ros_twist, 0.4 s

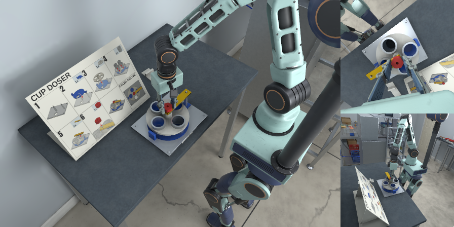R 374 192 127, 1 -1 -100, 32 95 -1, 38. Base. Camera -51 682 959, 38 -45 -81, -77 -64 0

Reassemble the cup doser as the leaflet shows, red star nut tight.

twist: {linear: {x: 0.001, y: 0.000, z: 0.000}, angular: {x: 0.01, y: 0.00, z: -0.76}}
gripper: {position: 0.028}
cmd_vel: {linear: {x: 0.000, y: 0.000}, angular: {z: 0.000}}
